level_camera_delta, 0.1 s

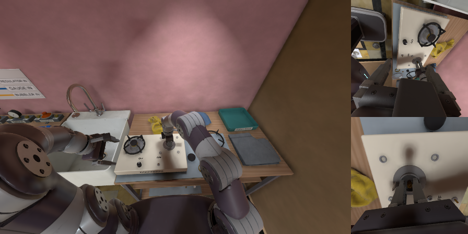R -45 714 478, 0 100 1, 20 0 -98, 21. L -286 492 280, 30 90 31, -8 -30 95, 94. Base. Camera 824, 0 69 72, 100 0 0

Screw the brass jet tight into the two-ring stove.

R500500501500500500487 B500500500
